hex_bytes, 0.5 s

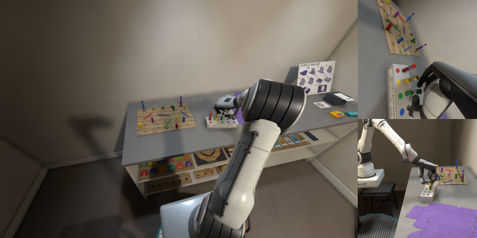R 320 627 701, 24 94 26, -70 -2 71, 14, tips 24 41 154, 25 91 157, 9 61 98, -14 58 85, -31 57 77. Base. Camera 1519, 0 69 72, 100 0 0

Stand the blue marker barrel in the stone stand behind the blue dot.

872A4255D7F07FF7E9DBF8007B08037F684A7FC80080581F7F981385C7F9802808800800800
